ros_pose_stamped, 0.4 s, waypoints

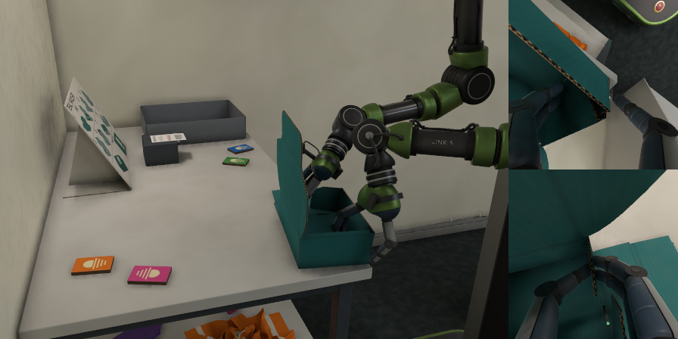R 481 -202 854, 56 -18 -81, -32 -95 -1, 0, tips 0 -7 143, 12 5 145, -12 6 145. L 429 40 843, 29 -6 -96, -46 87 -20, 76, tips 0 39 145, 12 -51 147, -12 -56 146. Base. Camera 890 810 1375, -26 -89 -38, -96 28 0
right_pose: {position: {x: 0.4814, y: -0.2020, z: 0.8542}, orientation: {x: 0.938, y: -0.155, z: 0.308, w: 0.045}}
right_gripper: {position: 0.0000}
right_thumb: {thumb_x: 0.0000, thumb_y: -0.0074, thumb_z: 0.1427}
right_index: {index_x: 0.0115, index_y: 0.0054, index_z: 0.1445}
right_middle: {middle_x: -0.0115, middle_y: 0.0063, middle_z: 0.1452}
left_pose: {position: {x: 0.4294, y: 0.0396, z: 0.8434}, orientation: {x: -0.250, y: 0.957, z: -0.068, w: 0.133}}
left_gripper: {position: 0.0757}
left_thumb: {thumb_x: 0.0000, thumb_y: 0.0395, thumb_z: 0.1448}
left_index: {index_x: 0.0115, index_y: -0.0511, index_z: 0.1466}
left_middle: {middle_x: -0.0115, middle_y: -0.0556, middle_z: 0.1461}
base: {forward: 0.0000, left: 0.0000, turn_left: 0.000}

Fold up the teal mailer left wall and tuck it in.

right_pose: {position: {x: 0.4800, y: -0.2025, z: 0.8392}, orientation: {x: 0.940, y: -0.155, z: 0.300, w: 0.043}}
right_thumb: {thumb_x: 0.0000, thumb_y: 0.0178, thumb_z: 0.1278}
right_index: {index_x: 0.0115, index_y: -0.0154, index_z: 0.1335}
right_middle: {middle_x: -0.0115, middle_y: -0.0166, middle_z: 0.1334}
left_pose: {position: {x: 0.4155, y: 0.0151, z: 0.8450}, orientation: {x: -0.563, y: 0.809, z: -0.090, w: 0.146}}
left_gripper: {position: 0.0825}
left_thumb: {thumb_x: 0.0000, thumb_y: 0.0466, thumb_z: 0.1456}
left_index: {index_x: 0.0115, index_y: -0.0479, index_z: 0.1468}
left_middle: {middle_x: -0.0115, middle_y: -0.0579, middle_z: 0.1465}
base: {forward: 0.0002, left: -0.0007, turn_left: 0.000}
